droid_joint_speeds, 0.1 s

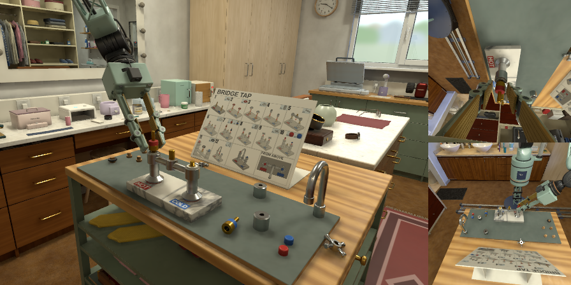R joints -10 51 96 -45 60 -37, 807 -75 1018, -12 -64 -76, 98 -18 0, 42. Torso joints 233. Camera 323 -681 1257, 75 59 -30, 63 -78 4

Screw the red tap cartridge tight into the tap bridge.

[0.36, -0.31, 0.31, 0.69, -0.92, -1.09, 0.76, 0.000]
